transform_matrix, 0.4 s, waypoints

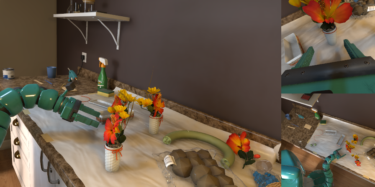R 616 191 71, 90 22 -38, 24 -97 0, 88. Camera 823 -552 380, -6 97 -25, 99 9 9
matrix: 0.368 0.237 0.899 0.616 0.087 -0.972 0.220 0.191 0.926 -0.002 -0.378 0.071; gripper: 0.088

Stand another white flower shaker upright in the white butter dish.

matrix: 0.366 0.177 0.914 0.633 0.063 -0.984 0.166 0.188 0.929 -0.003 -0.371 0.074
